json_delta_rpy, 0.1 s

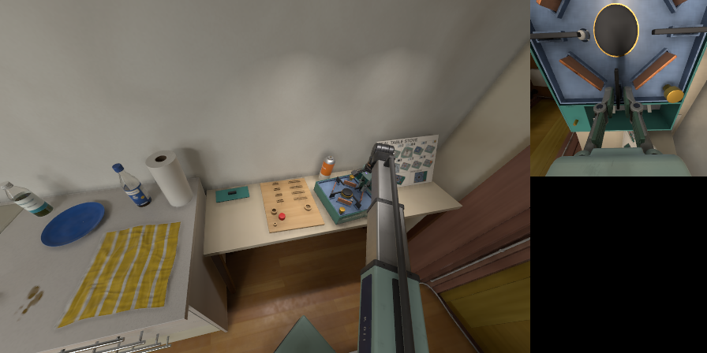R 811 348 98, 0 -1 -100, 45 89 -1, 16. Base. Camera 10 230 789, 48 53 -70, 74 -67 0

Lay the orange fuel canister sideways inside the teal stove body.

{"arm": {"position": {"x": 0.0, "y": 0.7, "z": 12.0}, "rotation": {"roll": 0.0, "pitch": 0.0, "yaw": 0.2}}}
